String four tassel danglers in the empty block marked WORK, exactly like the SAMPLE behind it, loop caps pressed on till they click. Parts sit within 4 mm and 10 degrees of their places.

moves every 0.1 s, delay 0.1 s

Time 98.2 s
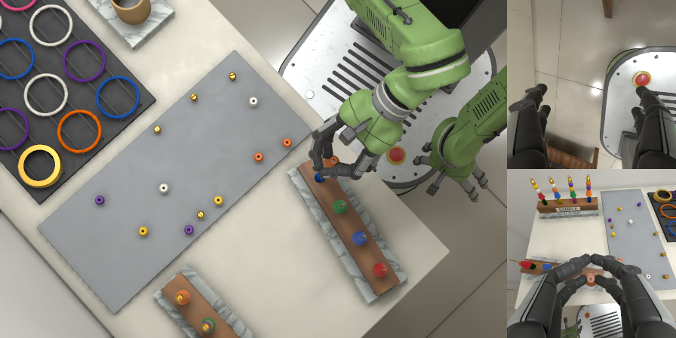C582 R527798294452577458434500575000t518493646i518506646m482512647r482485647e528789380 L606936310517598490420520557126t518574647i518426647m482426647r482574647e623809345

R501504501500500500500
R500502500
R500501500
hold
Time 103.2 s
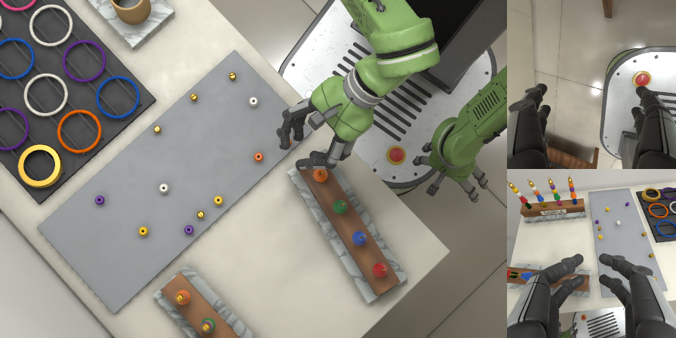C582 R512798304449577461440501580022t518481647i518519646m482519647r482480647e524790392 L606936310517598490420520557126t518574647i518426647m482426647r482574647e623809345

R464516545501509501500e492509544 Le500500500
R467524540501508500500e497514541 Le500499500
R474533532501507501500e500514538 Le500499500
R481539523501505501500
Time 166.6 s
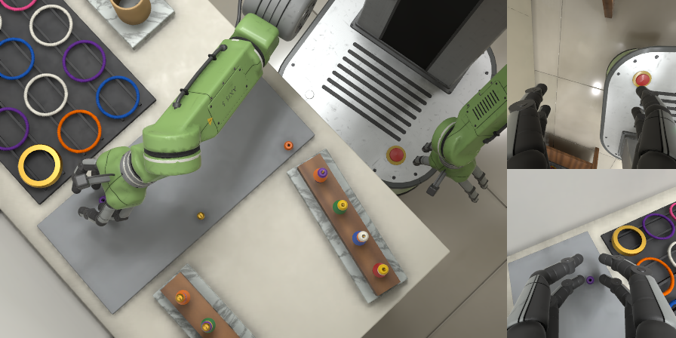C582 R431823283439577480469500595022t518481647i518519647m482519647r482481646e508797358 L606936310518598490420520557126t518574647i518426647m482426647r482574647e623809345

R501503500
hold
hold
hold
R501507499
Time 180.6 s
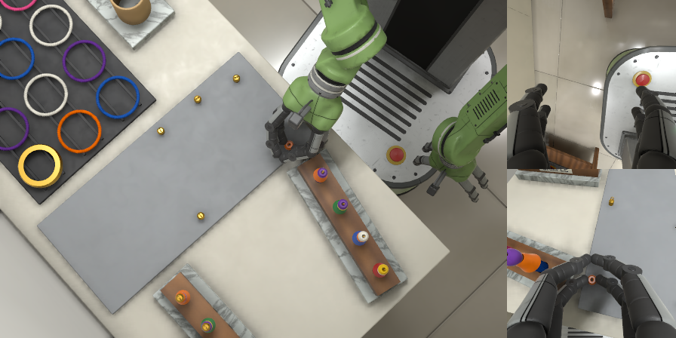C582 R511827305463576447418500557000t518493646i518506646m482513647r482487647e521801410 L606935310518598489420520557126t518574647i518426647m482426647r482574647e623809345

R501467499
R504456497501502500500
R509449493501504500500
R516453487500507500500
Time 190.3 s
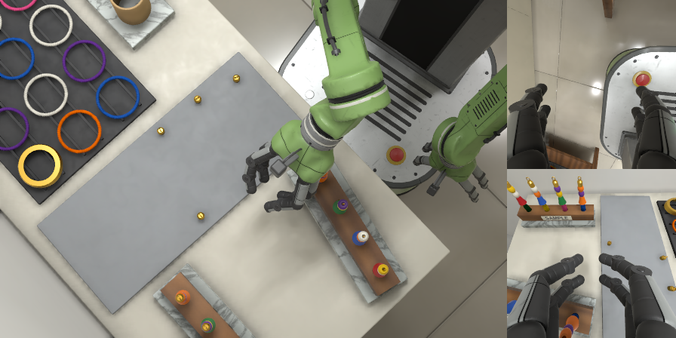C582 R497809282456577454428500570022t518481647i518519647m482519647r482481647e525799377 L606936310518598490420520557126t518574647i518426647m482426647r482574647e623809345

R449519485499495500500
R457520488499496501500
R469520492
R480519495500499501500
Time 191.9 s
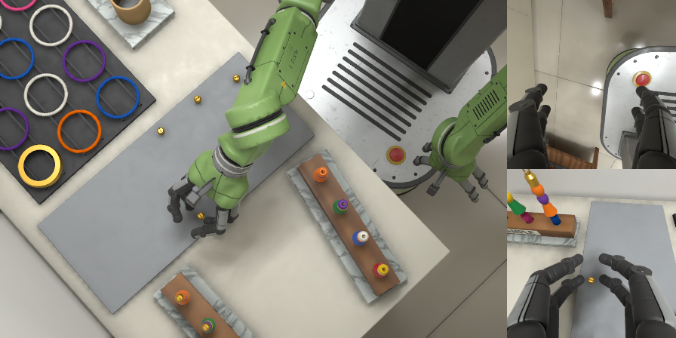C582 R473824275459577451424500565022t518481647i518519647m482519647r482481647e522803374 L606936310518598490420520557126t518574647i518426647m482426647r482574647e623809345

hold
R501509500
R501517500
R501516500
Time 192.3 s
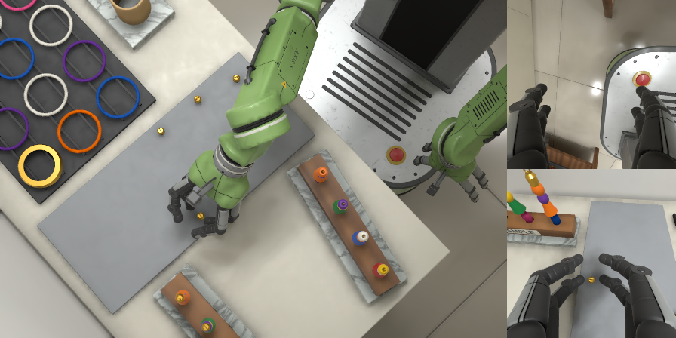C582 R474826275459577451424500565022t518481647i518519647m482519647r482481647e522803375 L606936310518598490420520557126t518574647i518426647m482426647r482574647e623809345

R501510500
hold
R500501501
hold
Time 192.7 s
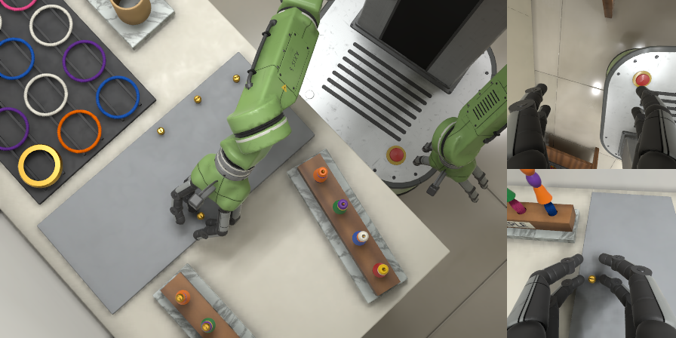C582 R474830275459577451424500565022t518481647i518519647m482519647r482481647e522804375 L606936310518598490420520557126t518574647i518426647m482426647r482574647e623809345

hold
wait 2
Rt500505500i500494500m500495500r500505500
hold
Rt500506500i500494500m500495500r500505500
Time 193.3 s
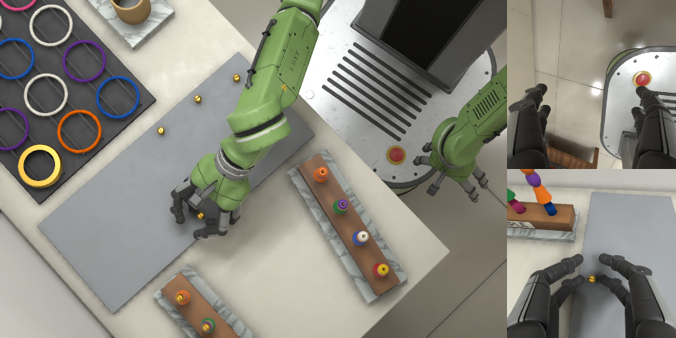C582 R474830275459577451424500565018t518483647i518517647m482518647r482482647e522804376 L606936310518598490420520557126t518574647i518426647m482426647r482574647e623809345

Rt500505500i500494500m500494500r500505500
Rt500505500i500494500m500494500r500505500
Rt500505500i500494500m500494500r500505500
Rt500505500i500494500m500499500r500501500
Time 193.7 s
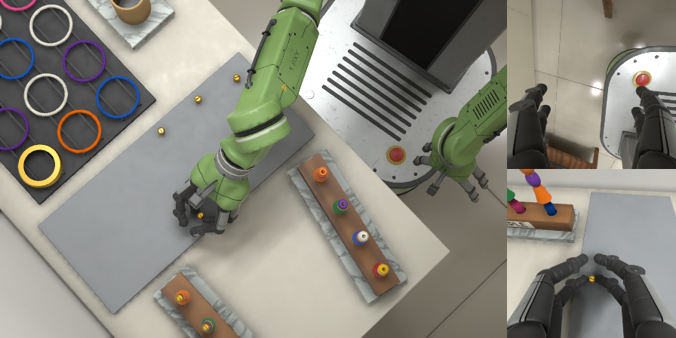C582 R474830275459577451424500565004t518490647i518510647m482513647r482487647e522804375 L606936310518598490420520557126t518574647i518426647m482426647r482574647e623809345

Rt500505499i500495499
R500500500t500502499i500496498m500494498r500506498
R500498500t500504497i500492496m500489496r500511496
R501494500t500502498i500496497m500492497r500507497
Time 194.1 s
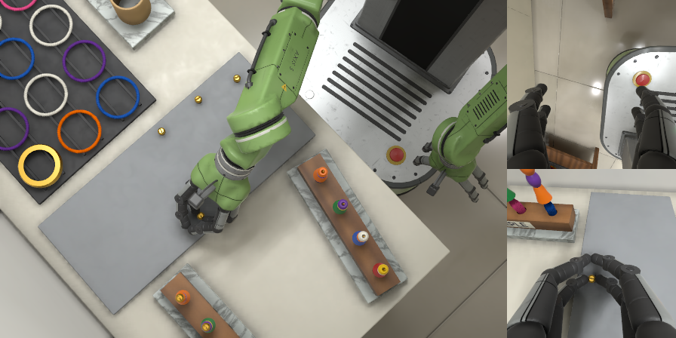C582 R474830275459577451424500565000t518493647i518506647m482512647r482488647e522804375 L606936310518598490420520557126t518574647i518426647m482426647r482574647e623809345

R502490500t500502499
R511486498
R526480493500501500500
R541476489500502500500
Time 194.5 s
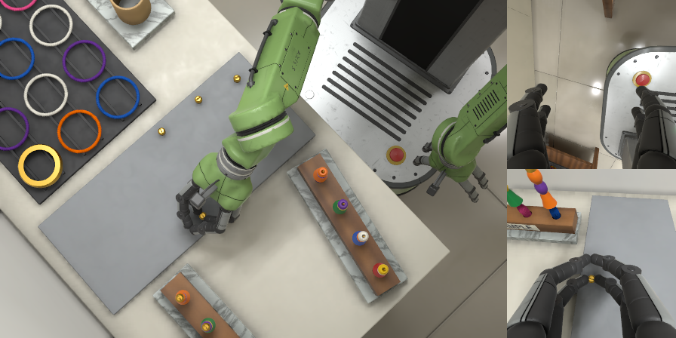C582 R477825274459577451424500565000t518493646i518506646m482512647r482488647e523803374 L606936310518598490420520557126t518574647i518426647m482426647r482574647e623809345

R550476487500502500500
R554477486500503500500
R555478486500503500500
R556479486500502500500
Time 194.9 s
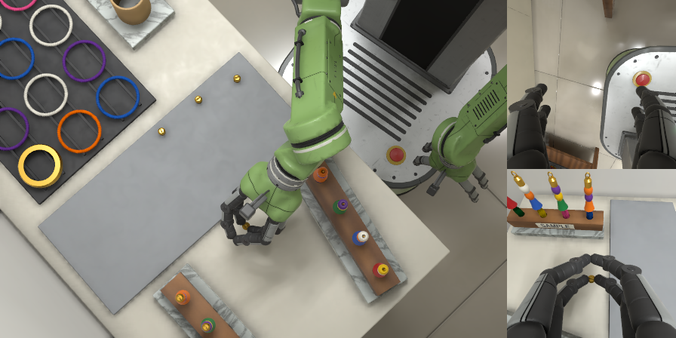C582 R499815268456577453427500568000t518493646i518506646m482511647r482488647e527799366 L606936310518598490420520557126t518574647i518426647m482426647r482574647e623809345

R556479485500502500500
R556479485500503499500
R556479486500502499500
R553481487500502499500
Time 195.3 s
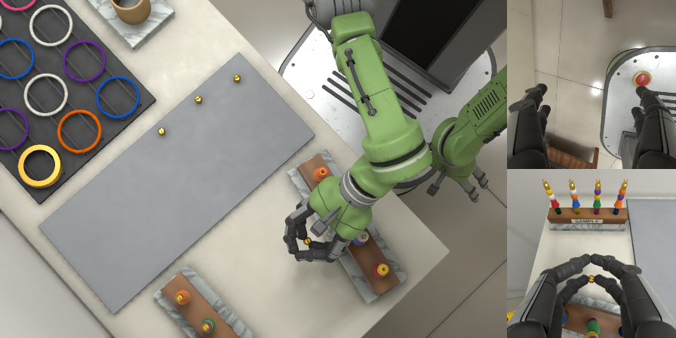C582 R524806262455577454429500571000t518493646i518506646m482511647r482488647e535792355 L606936310518598490420520557126t518574647i518426647m482426647r482574647e623809345

R548484488500502500500
R541488490500502500500
R533492492
R523496495
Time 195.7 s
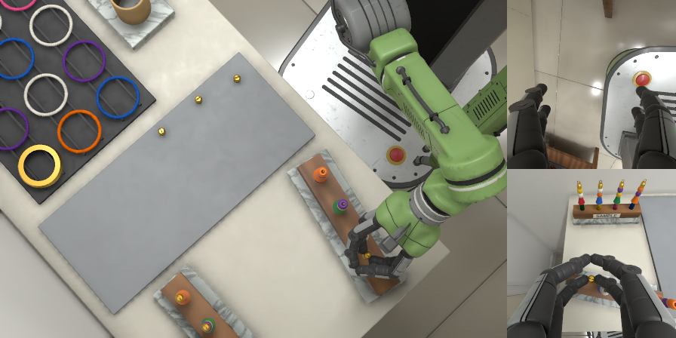C582 R544800257453576456432500573000t518493646i518506646m482511647r482488647e545785346 L606936309517598490420520557126t518574647i518426647m482426647r482574647e623809345

R514499497500500499500
R507502499
R503502500
R501502501
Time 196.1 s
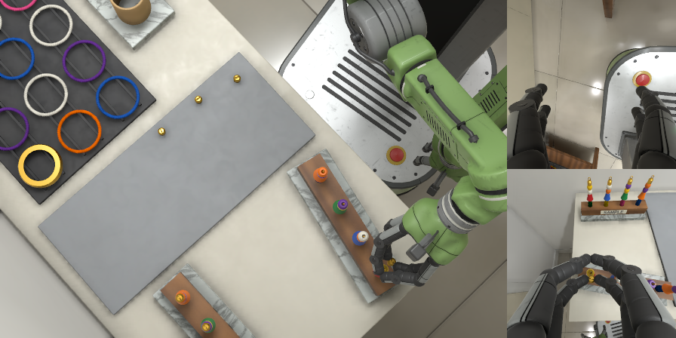C582 R549800255453577456432500573000t518493646i518506646m482511647r482488647e547784345 L606936309518598490420520557126t518574647i518426647m482426647r482574647e623809345

hold
hold
R499500501
hold
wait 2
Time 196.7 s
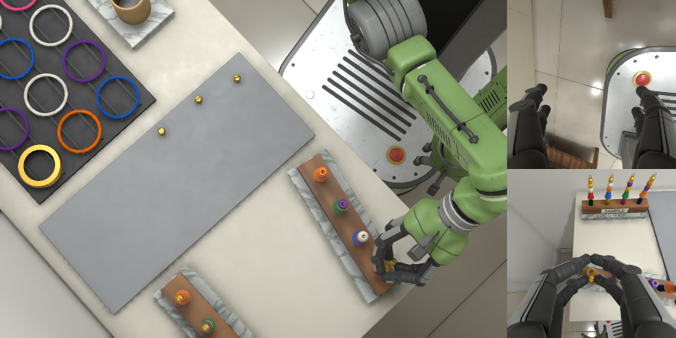C582 R550801255453577456432500573000t518493646i518506646m482511647r482488647e547784345 L606936310517598490420520557126t518574647i518426647m482426647r482574647e623809345

hold
R497499498
R493499495
R493499494
R494499496
R496500498
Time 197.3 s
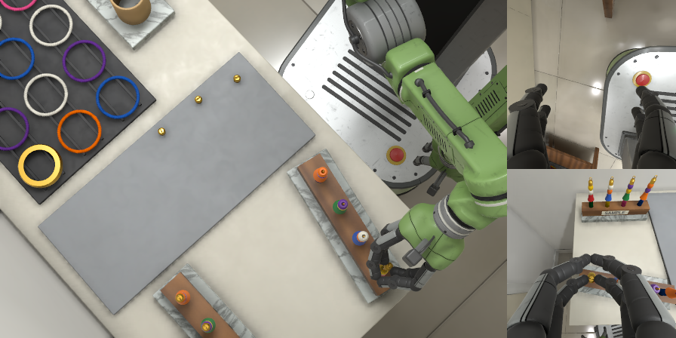C582 R547800253453577456432500573000t518493646i518506646m482511647r482488647e546784343 L606936309517598490420520557126t518574647i518426647m482426647r482574647e623809345

R498502500
R500504501
R500506502
R500504501
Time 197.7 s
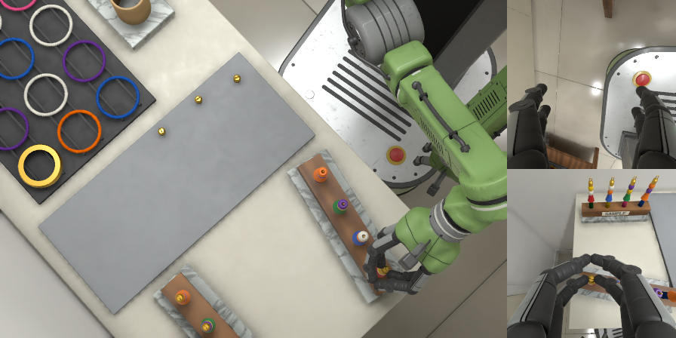C582 R547802252453577456432500573000t518493646i518506646m482511647r482488647e546785344 L606936309517598490420520557126t518574647i518426647m482426647r482574647e623809345

R500502501
R500500501499497500500
R500499502499495500500
R499499501500496500500
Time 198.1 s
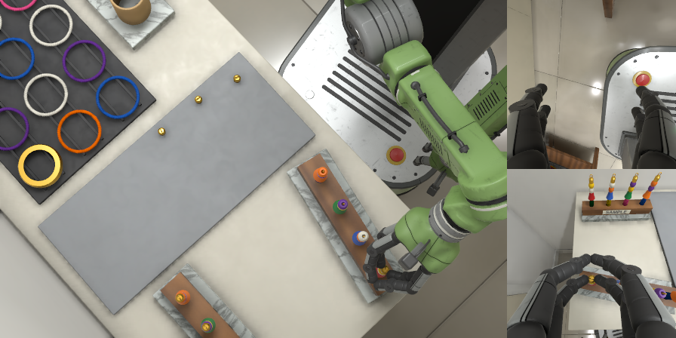C582 R547803252455577454430500571000t518493646i518506646m482511647r482488647e545786345 L606936309517598490420520557126t518574647i518426647m482426647r482574647e623809345

hold
hold
R500499501
Rm500494498
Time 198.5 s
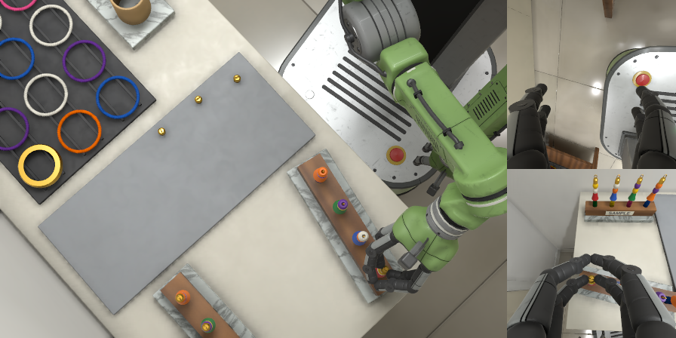C582 R547803252456577454428500569000t518493646i518506646m482511647r482488647e545786345 L606936310517598490420520557126t518574647i518426647m482426647r482574647e623809345

Rt500499500i500500499m500497499r500503499
Rt500493500i500508500m500503499r500497499
Rt500489501i500512501m500507500r500494500
Rt500490501i500512502m500508500r500493500
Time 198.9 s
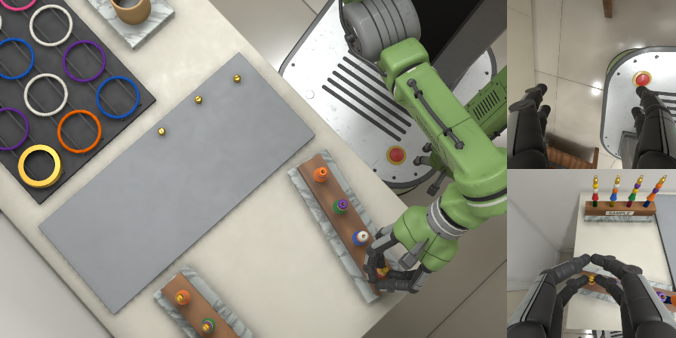C582 R547803252456577454428500569004t518489646i518509645m482513647r482486646e545786345 L606936310517598490420520557126t518574647i518426647m482426647r482574647e623809345

Rt500494500i500508501
Rm500503500
Rr500499500
hold
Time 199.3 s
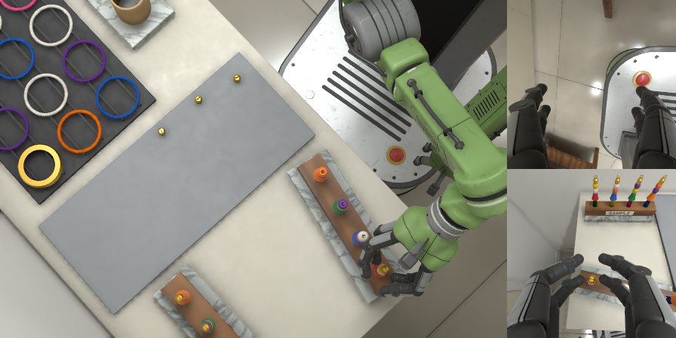C582 R547803252456577454428500569022t518481646i518519647m482520647r482480647e545786345 L606936310517598490420520557126t518574647i518426647m482426647r482574647e623809345

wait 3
R499497501
R498485502
R493473505500501500500
R479471514500502500500
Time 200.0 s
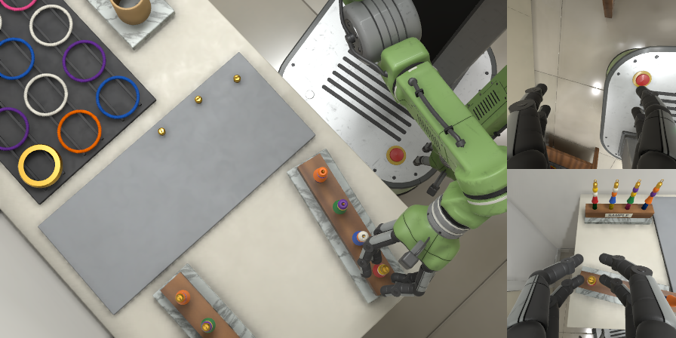C582 R546797253455577454428500570022t518481646i518519647m482520647r482480647e545784344 L606936309517598490420520557126t518574647i518426647m482426647r482574647e623809345

R465478524500504500500
R454491531500505500500
R449503535500506500500e478516526 Le500499500
R447512536500507500500
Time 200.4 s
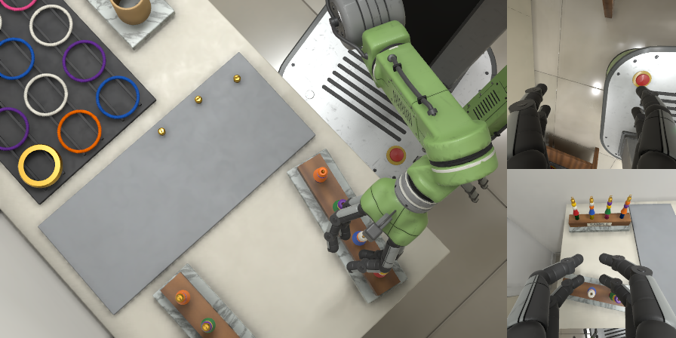C582 R528792265453577456433501574022t518481646i518519647m482520647r482480647e537787353 L606936310517598490420520557126t518574647i518426647m482426647r482574647e623809345

R447517536501507501500
R446518535501506501500
R446518536501506500500
R447518536500507501500
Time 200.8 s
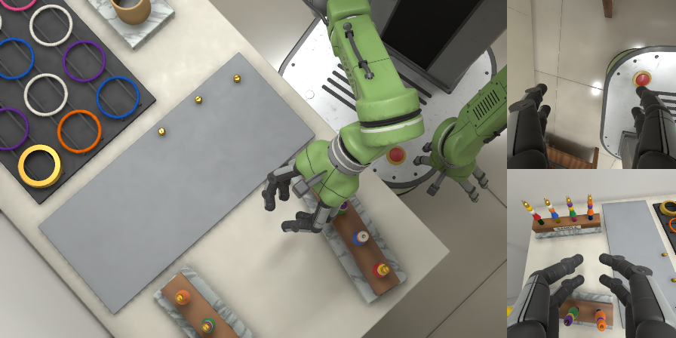C582 R505799280450577461439501579022t518481646i518519647m482520647r482480647e528794368 L606936310517598490420520557126t518574647i518426647m482426647r482574647e623809345

R447519536500507501500
R447519536501506501500
R447518536501506501500
R449518535500506500500
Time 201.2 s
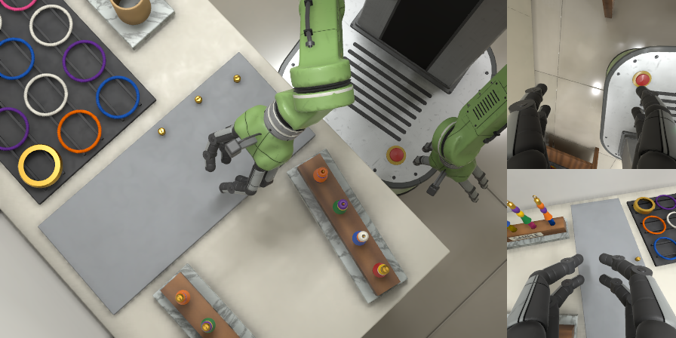C582 R482807295446577465446500584022t518481646i518519647m482520647r482480647e525799381 L606936310517598490420520557126t518574647i518426647m482426647r482574647e623809345

R450519534500506500500
R453519531500506501500
R458519528500505501500
R468520522501504501500
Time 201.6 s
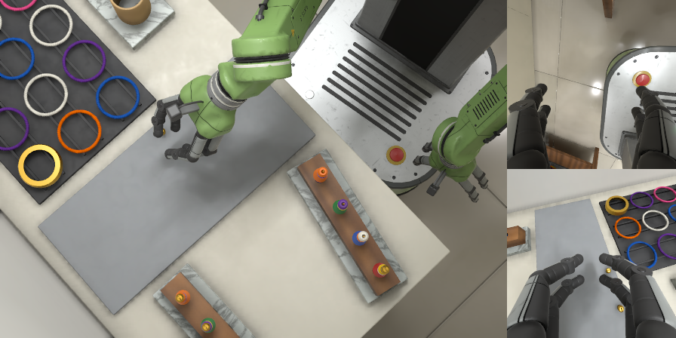C582 R461815308444577469453501588022t518481646i518519647m482520647r482480647e527802389 L606935310518598490420520557126t518574647i518426647m482426647r482574647e623809345

R478520515501503501500
R489516507
R497512503
R500508501
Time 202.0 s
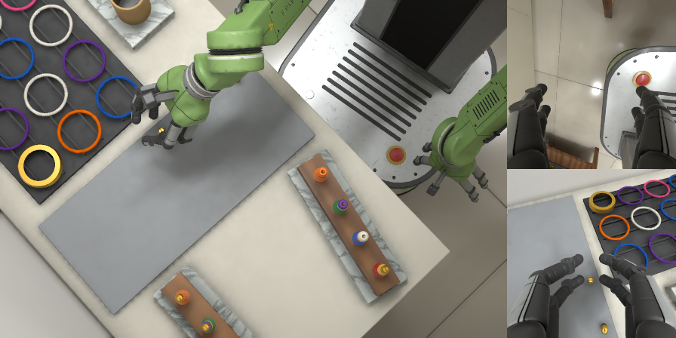C582 R455822312443577471455500589022t518481646i518519647m482520647r482480647e529804391 L606936310518598490420520557126t518574647i518426647m482426647r482574647e623809345

R500505500
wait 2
R501500500
hold
R500501500
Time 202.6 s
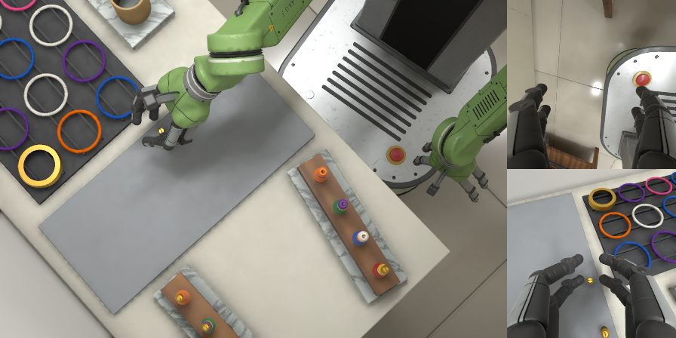C582 R455824312443577472455500590022t518481646i518519647m482520647r482480647e529804391 L606936310518598490420520557126t518574647i518426647m482426647r482574647e623809345

R501508499
R502515498
R501515498
R500510499
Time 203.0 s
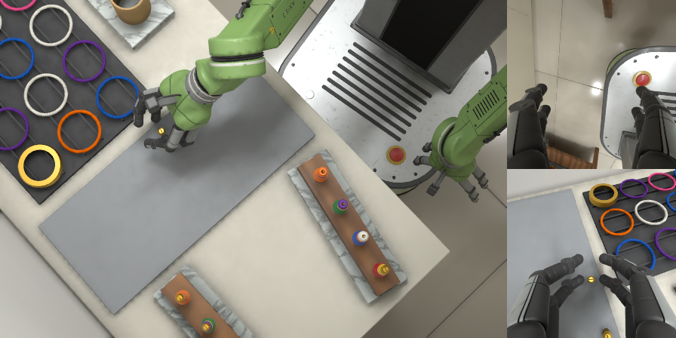C582 R456828312443577472455500590022t518481646i518519647m482520647r482480647e530805392 L606936310518598490420520557126t518574647i518426647m482426647r482574647e623809345

R500506500
hold
Rm500499500
hold
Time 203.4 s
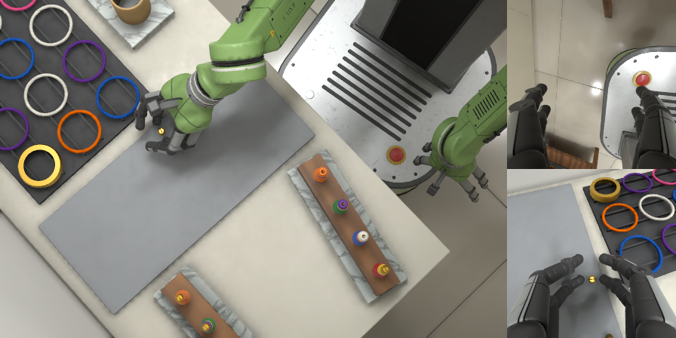C582 R456830311443577471455500590022t518481646i518519647m482519647r482480647e530805392 L606936310518598490420520557126t518574647i518426647m482426647r482574647e623809345

hold
Rr500501500
Rt500502500i500498500m500497500r500503500
Rt500504500i500495500m500495500r500505500
Rt500504500i500495500m500495500r500505500
Rt500504500i500495500m500495500r500505500
Rt500504500i500495500m500495500r500505500
Rt500504500i500495500m500495500r500505500
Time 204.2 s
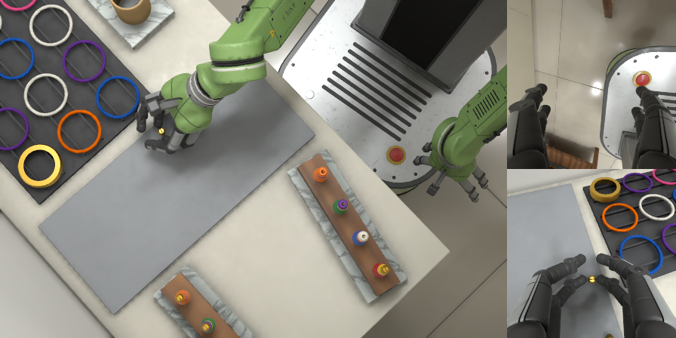C582 R456830311443577471455500590012t518486646i518514647m482514647r482485647e530805392 L606936310518598490420520557126t518574647i518426647m482426647r482574647e623809345

Rt500504500i500495500m500495500r500506500
R500501501t500504501i500494500m500499500r500501500
Rt500504500i500494500m500500499r500500499
Rt500505500i500495500r500500499
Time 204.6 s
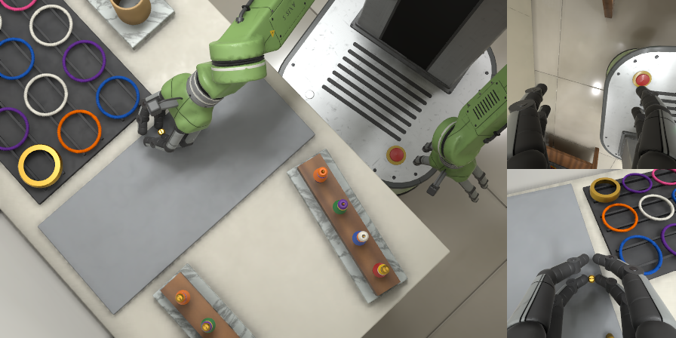C582 R456830312442577471455500590002t518491647i518508647m482513648r482487648e530805392 L606936310518598490420520557126t518574647i518426647m482426647r482574647e623809345

Rt500502499i500497498m500495498r500505498
R500499500t500504498i500493496m500490497r500511497
R500496500t500502498i500496497m500492498r500508498
R501492500
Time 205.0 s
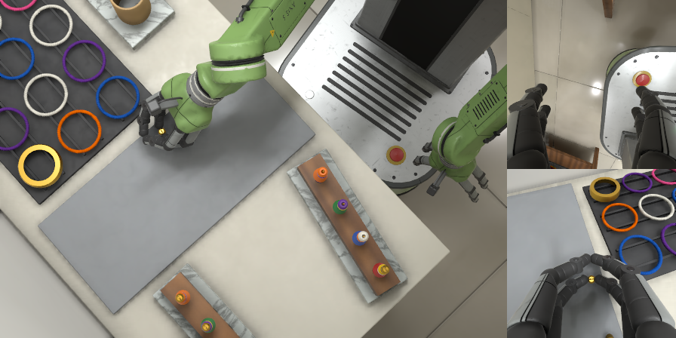C582 R456830312443577472455500590000t518493646i518505646m482512647r482488647e530805392 L606936310518598490420520557126t518574647i518426647m482426647r482574647e623809345

R504488498
R518483491
R534478483
R545476477500499500500
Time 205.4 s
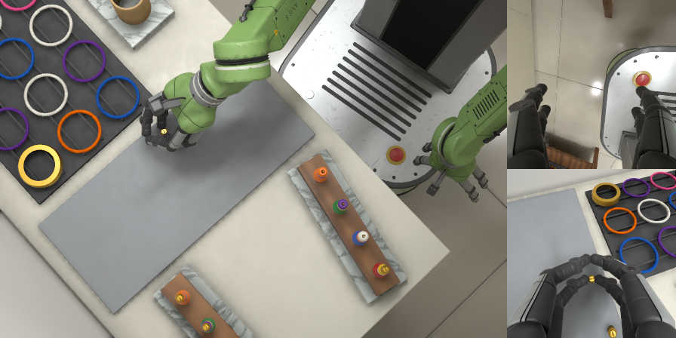C582 R461824309442577472455500590000t518493646i518506646m482512647r482488647e528804391 L606935310518598489420520557126t518574647i518426647m482426647r482574647e623809345

R550477474
R553478472500499499500
R554479472500499499500
R555479472
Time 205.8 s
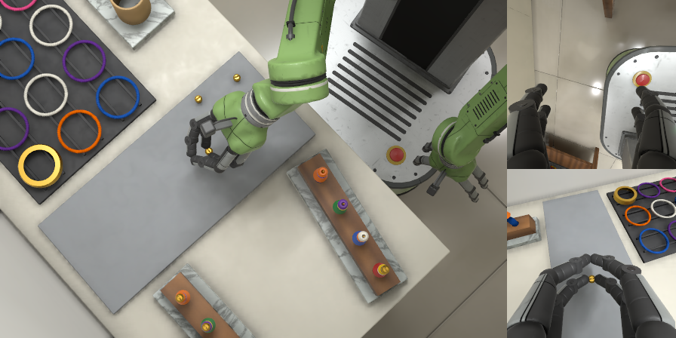C582 R483814298443577471454500589000t518493646i518506646m482512647r482488647e526800383 L606936310518598489420520557126t518574647i518426647m482426647r482574647e623809345

R556479471500499499500
R556478471500498499500
R555478472
R555479472
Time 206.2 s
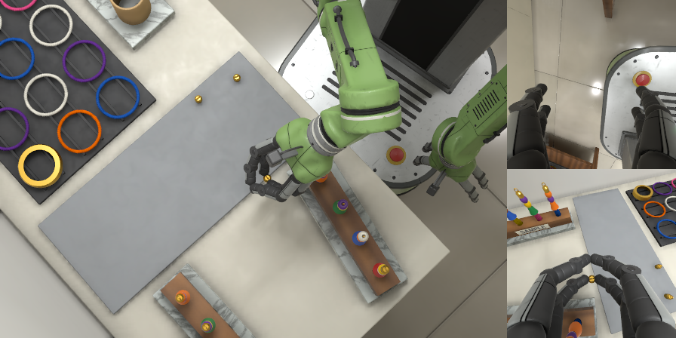C582 R507805285443577470453500588000t518493646i518506646m482512647r482488647e530794368 L606936310518598490420520557126t518574647i518426647m482426647r482574647e623809345

R554480472500499499500
R551484474500498499500
R548488476
R539496480499499500500
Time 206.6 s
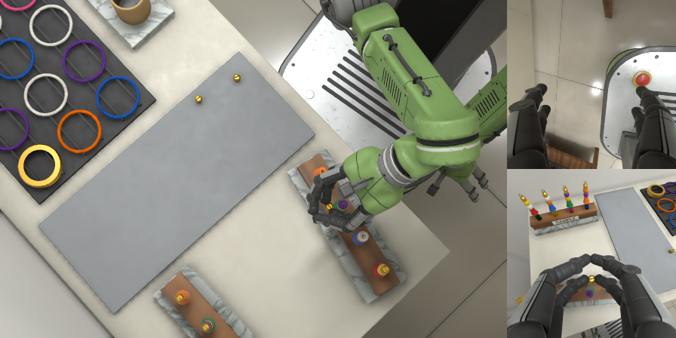C582 R530797274444577470452500588000t518493646i518506646m482512647r482488647e540785354 L606936310518598490420520557126t518574647i518426647m482426647r482574647e623809345

R530503485499499500500
R518508492
R508508497
R502506499
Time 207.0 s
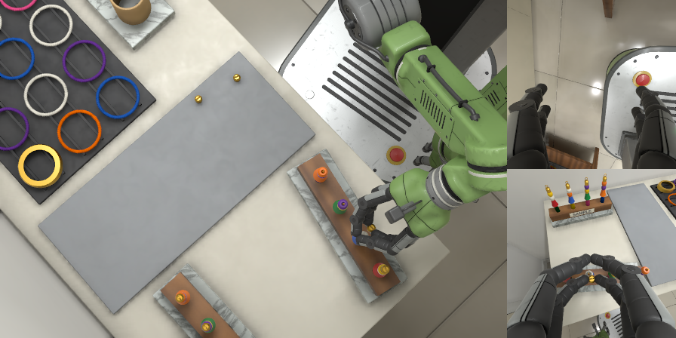C582 R542799268443576469451500587000t518493646i518506646m482512647r482488647e545784349 L606936309517598490420520557126t518574647i518426647m482426647r482574647e623809345

R499504500
R499502501
hold
hold
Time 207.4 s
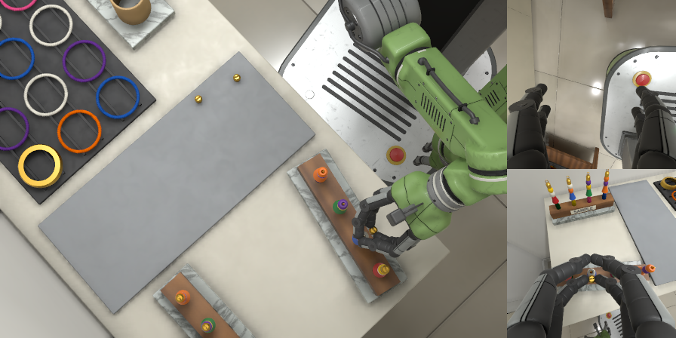C582 R542800268444577469451500587000t518493646i518506646m482512647r482488647e545784349 L606936310517598490420520557126t518574647i518426647m482426647r482574647e623809345

R499500501
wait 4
R496500499
R493500496
R492499496
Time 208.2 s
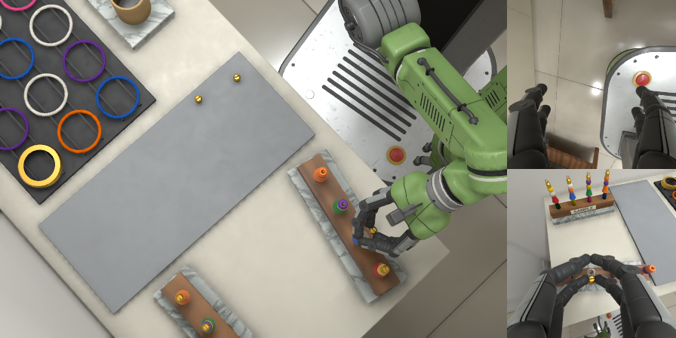C582 R541801267444577469451500587000t518493646i518506646m482512647r482488647e544785349 L606936310517598490420520557126t518574647i518426647m482426647r482574647e623809345

R494499497
R496501499
R498502500
R499504501
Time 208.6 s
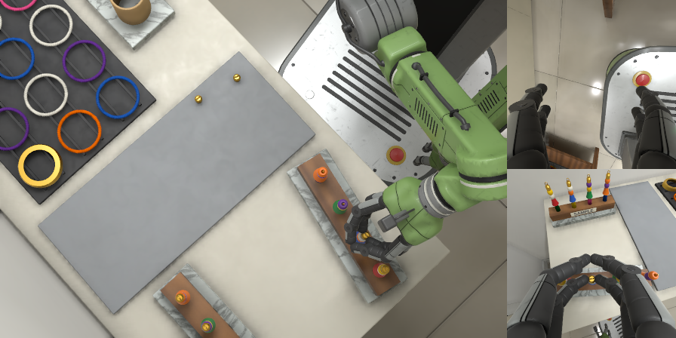C582 R539801266444577469451500587000t518493646i518506646m482512647r482488647e544785348 L606936310517598490420520557126t518574647i518426647m482426647r482574647e623809345

R500505501
R500504501
R500502501
R499500501500506500500
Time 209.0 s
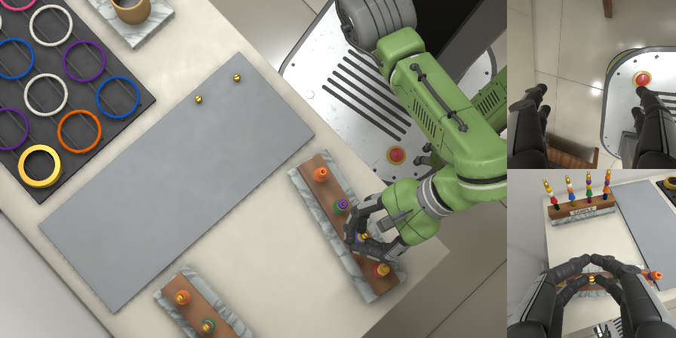C582 R539803265444577469451500587000t518493646i518506646m482512647r482488647e543786349 L606936310517598490420520557126t518574647i518426647m482426647r482574647e623809345

R499500501500512500500
R500500501500509500500
hold
hold
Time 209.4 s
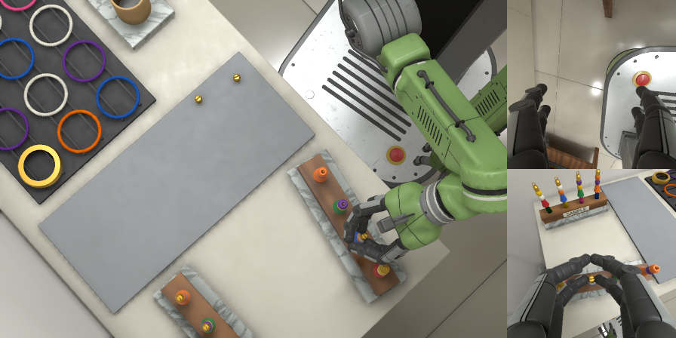C582 R539803266441577475461500592000t518493646i518506646m482512647r482488647e545783346 L606936309517598490420520557126t518574647i518426647m482426647r482574647e623809345

hold
hold
hold
R499500501
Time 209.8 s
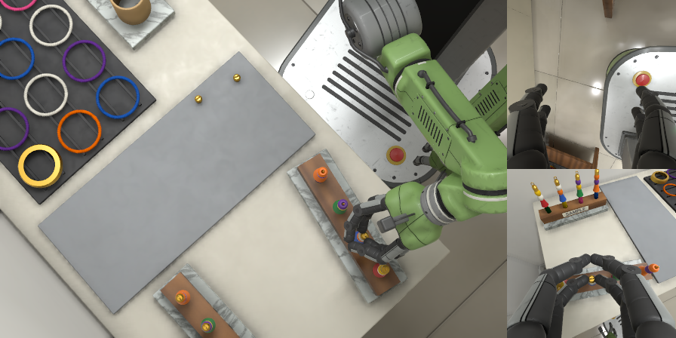C582 R539803266441577475461500592000t518493646i518506646m482512647r482488647e545783346 L606936310517598490420520557126t518574647i518426647m482426647r482574647e623809345

R498500501
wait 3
Rt500501500i500498499m500494498r500506498
Rt500496500i500504500m500499499r500501499
Rt500490500i500511500m500505499r500495499
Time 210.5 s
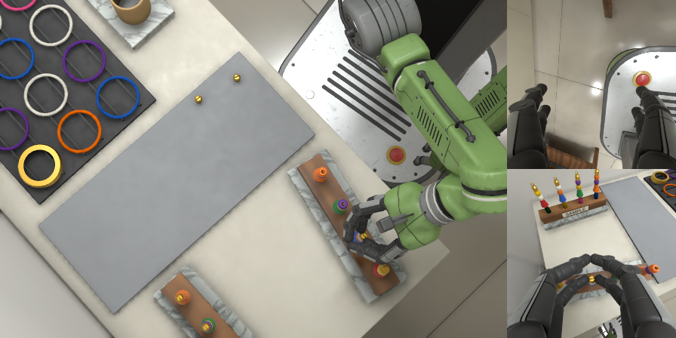C582 R538803266441577475461500592000t518492646i518506646m482512647r482488647e545784346 L606936310517598490420520557126t518574647i518426647m482426647r482574647e623809345

Rt500489501i500513501m500507500r500493500
Rt500492501m500507500r500493500
Rm500504500r500496500
Rt500499500
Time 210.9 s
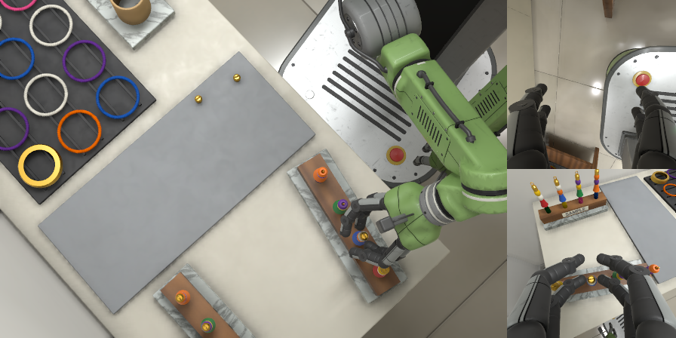C582 R538803266441577475461500592020t518481647i518518647m482519647r482481647e545784346 L606936310517598490420520557126t518574647i518426647m482426647r482574647e623809345

hold
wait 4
R499492502
R498479503
R490472510
